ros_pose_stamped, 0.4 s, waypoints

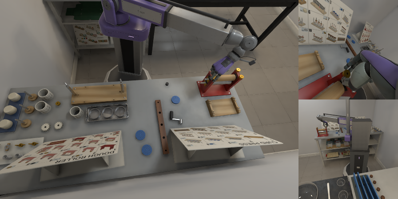R 395 675 1037, 0 0 -100, 72 -70 0, 21, tips 14 26 123, 24 63 123, 5 62 122, -9 29 64, -18 31 56. Base. Camera 933 318 1705, -44 -1 -90, -16 98 7
pose: {position: {x: 0.3946, y: 0.6747, z: 1.0374}, orientation: {x: 0.921, y: 0.390, z: -0.002, w: 0.001}}
gripper: {position: 0.0211}
thumb: {thumb_x: 0.0142, thumb_y: 0.0264, thumb_z: 0.1227}
index: {index_x: 0.0238, index_y: 0.0625, index_z: 0.1226}
middle: {middle_x: 0.0052, middle_y: 0.0623, middle_z: 0.1217}
ring: {ring_x: -0.0086, ring_y: 0.0288, ring_z: 0.0644}
little: {little_x: -0.0182, little_y: 0.0313, little_z: 0.0563}
base: {forward: 0.0000, left: 0.0000, turn_left: 0.000}

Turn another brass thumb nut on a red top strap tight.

pose: {position: {x: 0.3948, y: 0.6758, z: 1.0376}, orientation: {x: 0.709, y: 0.705, z: -0.002, w: -0.001}}
gripper: {position: 0.0266}
thumb: {thumb_x: 0.0145, thumb_y: 0.0252, thumb_z: 0.1217}
index: {index_x: 0.0237, index_y: 0.0666, index_z: 0.1227}
middle: {middle_x: 0.0052, middle_y: 0.0665, middle_z: 0.1217}
ring: {ring_x: -0.0087, ring_y: 0.0282, ring_z: 0.0640}
little: {little_x: -0.0178, little_y: 0.0318, little_z: 0.0563}
base: {forward: -0.0001, left: -0.0002, turn_left: 0.000}
